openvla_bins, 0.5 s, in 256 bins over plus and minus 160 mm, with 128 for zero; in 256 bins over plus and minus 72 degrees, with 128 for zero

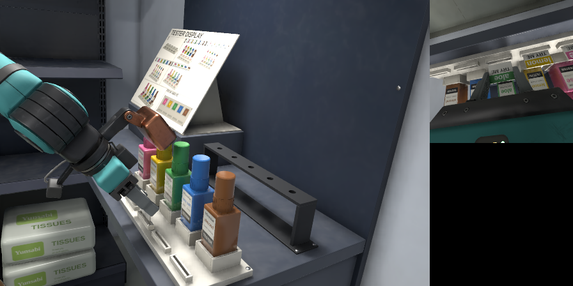R -129 108 635, 51 64 57, -52 -30 80, 49. Camera 1165, 9 -95 -31

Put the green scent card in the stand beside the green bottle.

128 133 130 128 128 128 90
